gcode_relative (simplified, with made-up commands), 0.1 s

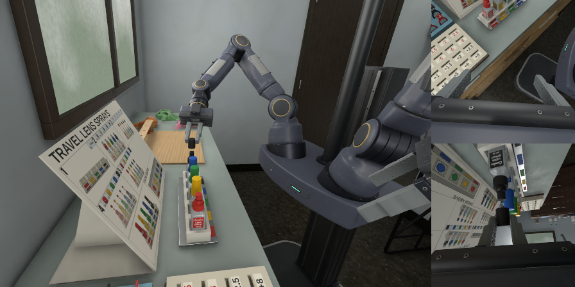R 485 -109 165, 38 74 -56, -89 45 0, 23. L 337 351 234, 27 -52 -81, -89 -46 0, 110. Base. Camera 678 508 410, -38 -85 -37, -92 39 6

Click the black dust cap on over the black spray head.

T1 G91 G1 X0.0 Y0.0 Z0.0 A0.0 B0.0 C0.0 S13.6
